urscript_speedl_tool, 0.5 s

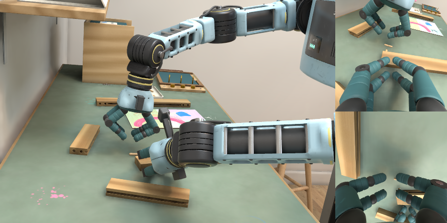R -60 364 859, -12 99 -10, 96 14 23, 16, tips 19 -16 109, 19 16 109, -19 16 109, -19 -16 109. L 11 363 760, -30 54 79, 89 -14 43, 4, tips 19 10 131, 19 -10 131, -19 -10 132, -19 10 131. Base. Camera 396, 3 31 95, 99 -10 0

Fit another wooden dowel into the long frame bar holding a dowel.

speedl(in_tool([-0.015, -0.010, 0.007, 0.00, -0.10, 1.92]), a=5) # right
rq_move(220) # right
set_thumb([0.000, 0.000, 0.000]) # right
set_index([0.000, 0.000, 0.000]) # right
set_middle([0.000, 0.000, 0.000]) # right
set_ring([0.000, 0.000, 0.000]) # right
speedl(in_tool([0.000, 0.000, 0.000, 0.00, 0.00, 0.00]), a=5) # left
rq_move(245) # left
set_thumb([0.000, 0.000, 0.000]) # left
set_index([0.000, 0.000, 0.000]) # left
set_middle([0.000, 0.000, 0.000]) # left
set_ring([0.000, 0.000, 0.000]) # left
set_base([0.000, 0.000, 0.000])
